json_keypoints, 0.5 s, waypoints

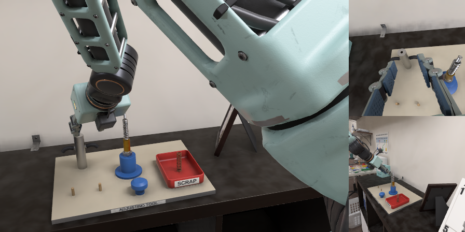R 632 209 152, 74 19 -65, 26 -97 0, 45. Camera -97 190 466, 90 -22 -38, -25 -97 -1
{"arm": {"points": [543.6, 186.1, 230.0, 623.7, 241.1, 152.3, 640.4, 177.9, 152.3]}}

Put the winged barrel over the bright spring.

{"arm": {"points": [561.8, 201.2, 212.8, 642.2, 257.4, 136.4, 659.5, 194.4, 136.2]}}
